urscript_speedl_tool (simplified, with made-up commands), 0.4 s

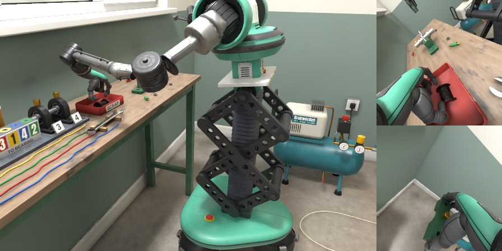R 43 296 1826, 1 100 0, 34 0 94, 96, tips 15 -9 123, 21 113 120, 5 111 125, -12 103 122, -29 104 103. L -344 394 1150, 0 100 0, -42 0 -91, 26, tips 15 -20 106, 16 -76 108, 6 -46 63, -10 -43 56, -22 -42 51. Base. Camera 1227, 0 40 92, 100 -1 0

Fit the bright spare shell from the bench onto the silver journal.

right: speedl(in_tool([0.000, 0.000, 0.000, 0.00, 0.00, 0.00]), a=5)
right: rq_move(15)
right: set_thumb([0.000, 0.000, 0.000])
right: set_index([0.000, 0.000, 0.000])
right: set_middle([0.000, 0.000, 0.000])
right: set_ring([0.000, 0.000, 0.000])
right: set_little([0.000, 0.000, 0.000])
left: speedl(in_tool([0.001, -0.010, -0.184, 0.00, -0.01, -0.02]), a=5)
left: rq_move(174)
left: set_thumb([0.002, 0.006, 0.002])
left: set_index([0.000, -0.005, -0.002])
left: set_middle([0.000, 0.001, 0.019])
left: set_ring([0.000, 0.006, 0.011])
left: set_little([0.001, 0.008, 0.013])
set_base([0.000, 0.000, 0.000])
